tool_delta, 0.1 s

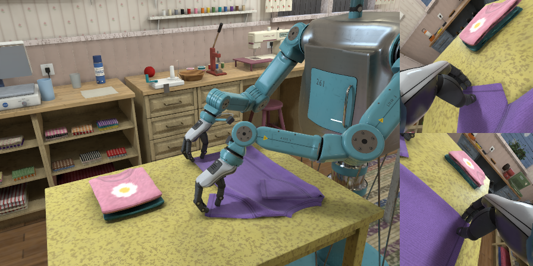R -35 527 1045, 1 100 1, -91 2 -41, 24, tips 15 27 124, 21 66 125, 4 67 125. L 7 527 747, 2 100 0, 91 -2 42, 24, tips 15 -28 124, 21 -66 125, 4 -66 125. Base. Camera 547, -2 38 92, 100 5 0

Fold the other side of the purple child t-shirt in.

R500500502500500500501t500500500i500500500m500500500 L500500502500500500501t500500501i500500500m500500500
